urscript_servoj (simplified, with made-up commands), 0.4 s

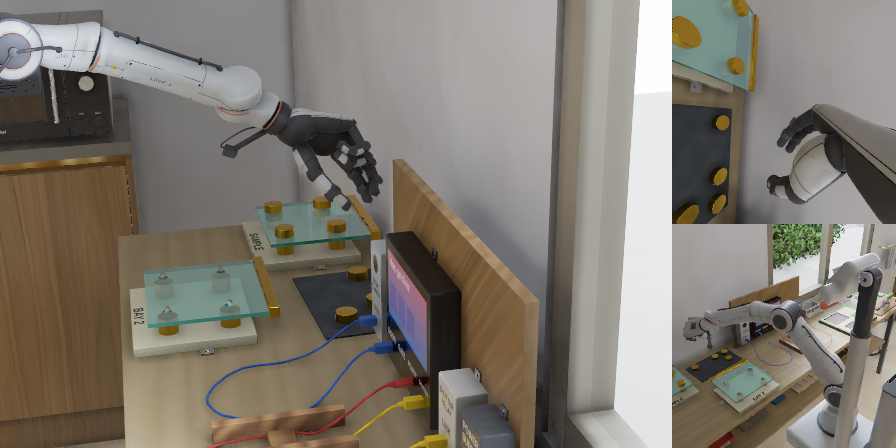R joints -16 38 75 -51 21 -10, 886 149 199, 47 -52 -72, 73 68 -1, 56, tips 21 28 177, 33 105 178, 9 105 178, -14 57 94, -31 55 85. Torso joints 510. Base. Camera 554 -1736 829, 14 93 -34, 99 -16 -3
servoj([-0.2805, 0.6695, 1.3128, -0.8963, 0.3697, -0.1751])
rq_move(151)
set_thumb([0.021, 0.028, 0.177])
set_index([0.033, 0.105, 0.178])
set_middle([0.009, 0.105, 0.178])
set_ring([-0.014, 0.057, 0.094])
set_little([-0.031, 0.055, 0.085])
set_torso([0.510])
set_base([0.000, 0.000, 0.0000])

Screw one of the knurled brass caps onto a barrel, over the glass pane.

servoj([-0.2902, 0.7856, 1.1257, -0.8162, 0.5755, 0.0649])
set_thumb([0.022, 0.028, 0.177])
set_ring([-0.014, 0.056, 0.094])
set_little([-0.030, 0.056, 0.085])
